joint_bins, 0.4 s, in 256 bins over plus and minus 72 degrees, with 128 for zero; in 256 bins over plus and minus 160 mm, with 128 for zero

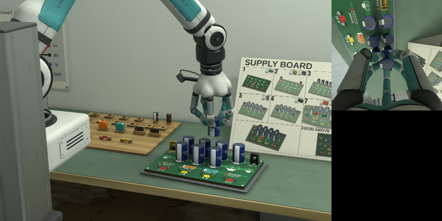R joints 37 27 108 9 37 20, 512 -310 137, 18 -1 -98, 43 -90 9, 27, tips 0 -21 145, 20 -7 145, 13 18 145, -13 18 145, -21 -6 145. Torso joints 702. Base. Camera -863 -683 607, 89 34 -30, 35 -94 -1

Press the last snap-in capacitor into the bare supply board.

140 138 123 131 125 114 50 128 128 128 128 128 128 128 128 128 128 128 128 128 128 128 128 128 128 128
